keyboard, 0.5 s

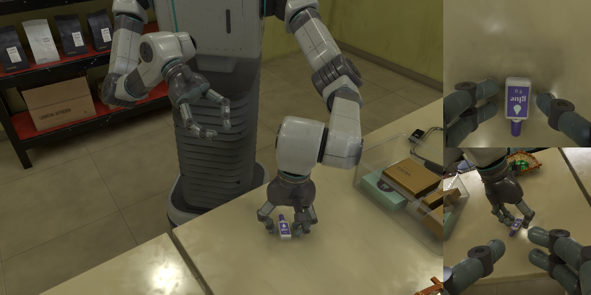R -15 426 602, 58 49 -66, -81 23 -54, 20, tips 0 -20 146, 12 18 147, -12 18 147. L 126 593 468, 0 100 0, -100 0 -2, 35, tips 0 27 145, 12 -25 146, -12 -25 146. Camera 610, -1 62 78, 100 2 0

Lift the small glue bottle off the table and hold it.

R> x1 L> f1 s1 x9 thumb 0 -6 0 index 0 4 0 middle 0 4 0
